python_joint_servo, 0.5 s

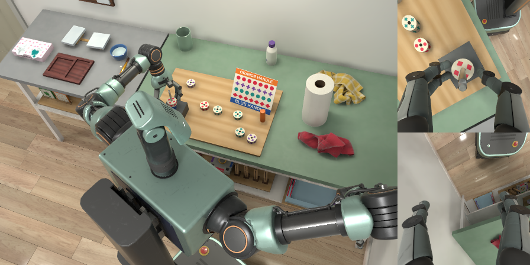R joints -46 136 124 91 -29 -37, 374 -356 154, 0 0 -100, 0 100 0, 126, tips 0 -75 146, 12 74 147, -12 74 147. L joints 4 54 85 71 -96 -13, 416 473 109, -6 -30 -95, -98 18 0, 46, tips 0 32 145, 12 -31 147, -12 -31 146. Torso joints 720. Base. Camera -185 -492 1516, 33 45 -83, 68 -72 -12
right.servo_j([-0.808, 2.370, 2.158, 1.597, -0.501, -0.643])
right.gripper.move(0.126)
right.move_thumb(0.000, -0.075, 0.146)
right.move_index(0.012, 0.074, 0.147)
right.move_middle(-0.012, 0.074, 0.147)
left.servo_j([0.072, 0.947, 1.487, 1.248, -1.669, -0.235])
left.gripper.move(0.046)
left.move_thumb(0.000, 0.032, 0.145)
left.move_index(0.012, -0.031, 0.147)
left.move_middle(-0.012, -0.031, 0.146)
torso.move(0.720)
base.move(0.000, 0.000, 0.000)

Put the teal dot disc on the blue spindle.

right.servo_j([-0.809, 2.371, 2.156, 1.598, -0.501, -0.644])
left.servo_j([0.097, 0.951, 1.566, 1.261, -1.717, -0.152])
left.gripper.move(0.047)
left.move_index(0.012, -0.032, 0.147)
